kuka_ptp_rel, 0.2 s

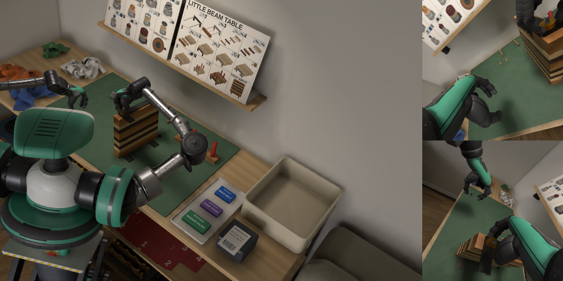R joints 118 43 -89 100 99 -65 12, 526 -53 1080, 0 0 -100, 67 74 0, 18, tips 12 32 123, 24 63 124, 7 67 125, -10 42 56, -22 42 51. L joints 134 54 -115 111 86 -57 41, 540 152 1031, 1 0 -100, -95 32 -1, 39, tips 15 -20 124, 24 -74 126, 6 -74 125, -10 -40 66, -22 -39 59. Torso joints 214. Base. Camera -799 -521 2232, 74 5 -67, 19 -97 14

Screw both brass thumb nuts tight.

R: PTP_REL {A1 0.71, A2 0.05, A3 -0.69, A4 0.48, A5 -0.78, A6 0.03, A7 1.50}
R: GRIP(3.2)
R: SET_thumb({thumb_x 0.4, thumb_y -2.1, thumb_z 1.0})
R: SET_index({index_x 0.7, index_y 1.8, index_z 0.9})
R: SET_middle({middle_x 0.3, middle_y 1.1, middle_z 0.6})
L: PTP_REL {A1 -0.01, A2 -0.05, A3 0.01, A4 -0.03, A5 0.00, A6 -0.01, A7 0.02}
L: GRIP(39.1)
